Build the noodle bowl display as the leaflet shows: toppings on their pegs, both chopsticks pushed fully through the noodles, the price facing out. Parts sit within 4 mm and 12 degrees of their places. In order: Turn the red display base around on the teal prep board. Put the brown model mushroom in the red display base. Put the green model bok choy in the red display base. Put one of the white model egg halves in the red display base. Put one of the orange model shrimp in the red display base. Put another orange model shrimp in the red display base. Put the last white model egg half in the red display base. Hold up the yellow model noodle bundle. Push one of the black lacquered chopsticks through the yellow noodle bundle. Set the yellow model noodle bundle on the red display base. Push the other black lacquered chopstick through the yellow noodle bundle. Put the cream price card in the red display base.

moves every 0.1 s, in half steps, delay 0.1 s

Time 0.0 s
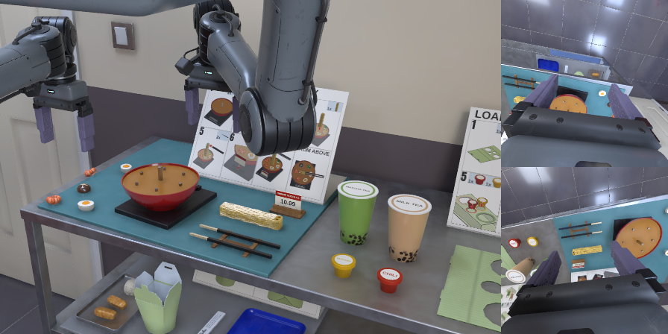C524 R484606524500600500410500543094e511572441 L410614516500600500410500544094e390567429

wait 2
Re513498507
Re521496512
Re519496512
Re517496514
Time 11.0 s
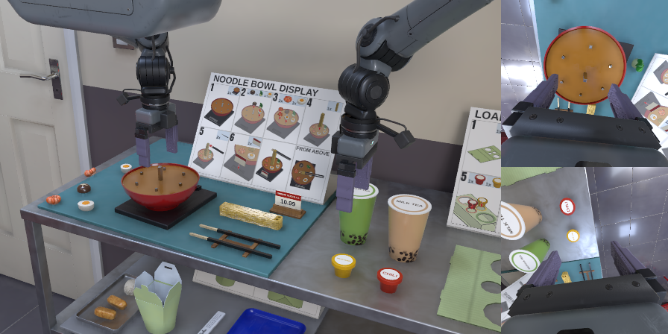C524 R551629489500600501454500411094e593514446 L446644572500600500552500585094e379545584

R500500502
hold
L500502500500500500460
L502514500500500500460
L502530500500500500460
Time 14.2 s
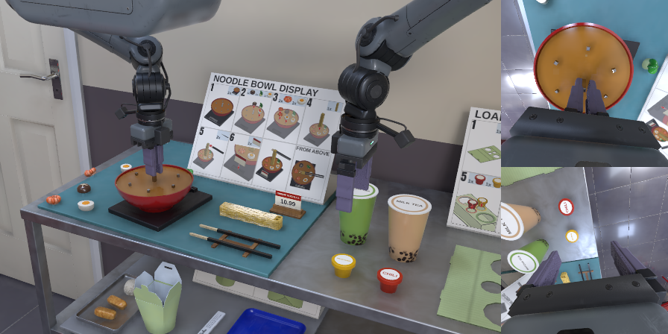C524 R550629489500600500454500411094e593514447 L443653570500600501564500577012e379548582

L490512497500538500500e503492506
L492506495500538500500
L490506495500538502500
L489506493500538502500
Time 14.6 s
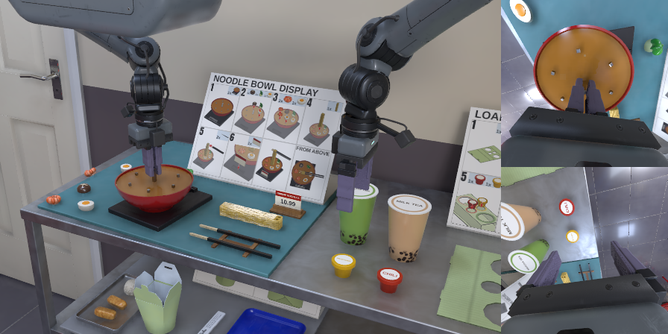C524 R551629489500600500454500411094e593514447 L442654571501600501583499556010e379546583

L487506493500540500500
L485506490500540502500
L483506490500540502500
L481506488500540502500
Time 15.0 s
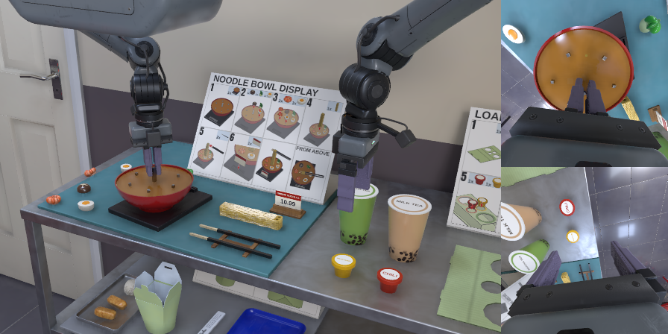C524 R551629489500600500454500411094e593514447 L442654571501600501595499530011e379545584

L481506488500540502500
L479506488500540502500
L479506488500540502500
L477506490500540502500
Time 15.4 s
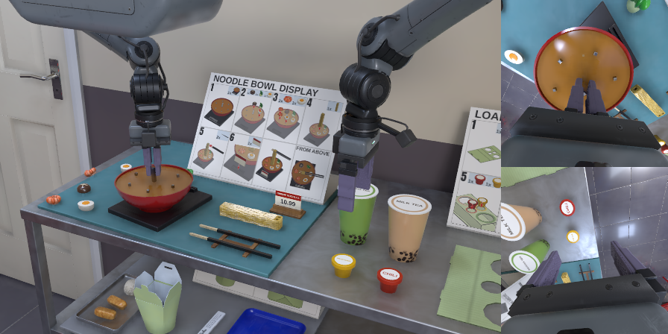C524 R551629489500600500454500411094e593514447 L443654571501600501600499502011e380544585

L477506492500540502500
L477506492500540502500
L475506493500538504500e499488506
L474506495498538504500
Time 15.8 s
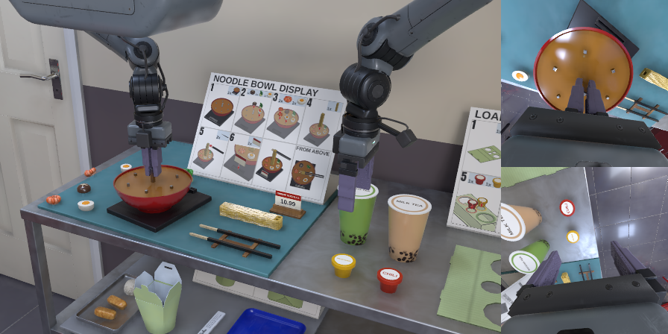C524 R551629489500600500454500411094e593514447 L443654570502600501596498472010e380542585

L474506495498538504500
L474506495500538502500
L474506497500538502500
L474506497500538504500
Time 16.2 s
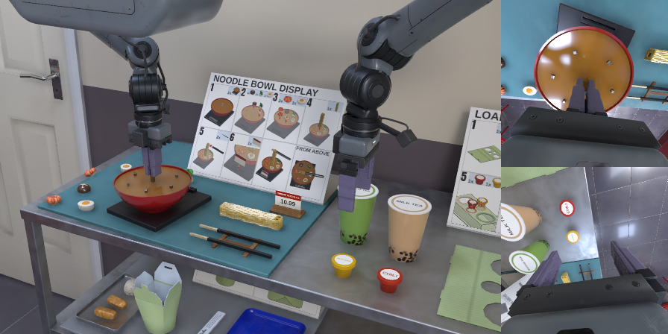C524 R551629489500600500454500411094e593514447 L443654570503600501584498446008e382540587

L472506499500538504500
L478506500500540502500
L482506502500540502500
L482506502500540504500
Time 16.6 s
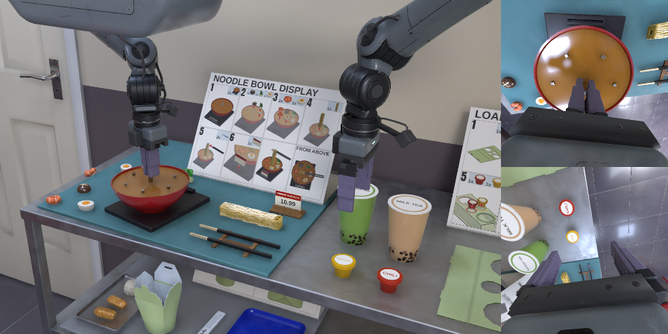C524 R551629489500600500454500411094e593514447 L441654570502600501566499425009e382539587

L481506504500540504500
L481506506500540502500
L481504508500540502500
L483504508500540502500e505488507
